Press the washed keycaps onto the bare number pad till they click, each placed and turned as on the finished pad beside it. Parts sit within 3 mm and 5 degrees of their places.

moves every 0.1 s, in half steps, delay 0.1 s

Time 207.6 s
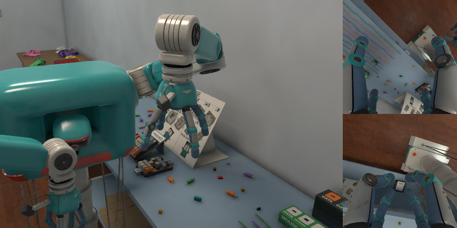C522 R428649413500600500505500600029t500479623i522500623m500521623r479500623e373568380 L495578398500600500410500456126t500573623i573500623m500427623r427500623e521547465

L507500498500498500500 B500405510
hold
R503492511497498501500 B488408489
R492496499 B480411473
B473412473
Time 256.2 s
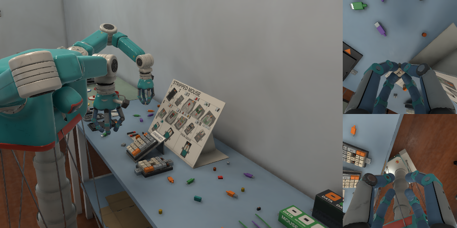C522 R445615494500600500401500489029t500479623i522500623m500521623r479500623e420551427 L466643645500600500593500538012t500512624i513500623m500487624r487500623e415564690

L479492402500582500500m500512494r510500495e560508476
L481498401500582500500
L486500398500582500500
L493504400500582500500
L501504399500582500500
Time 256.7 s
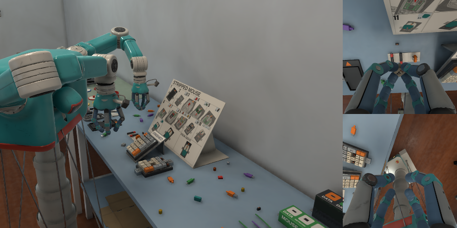C522 R445615494500600500401500489029t500479623i522500623m500521623r479500623e420551427 L462642617500600500592500460012t500512624i512500623m500487624r487500623e432567683

L505502398500582500500e586520424
L509502397500582500500e580514418
L514502400499582498500e570512412
L519504401499582498500
L520504400500582500500
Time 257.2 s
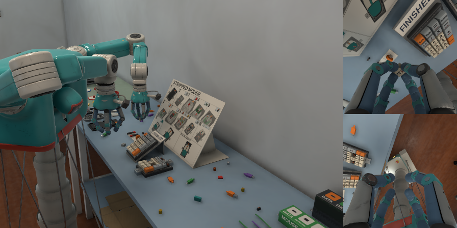C522 R445615494500600500401500489029t500479623i522500623m500521623r479500623e420551427 L465644589500600500535500406012t500512624i512500623m500487624r487500623e454572662

L519506403500582500500
L520510404499582498500
L522518404499582498500
L522526406500584500500
L520538413500584500500
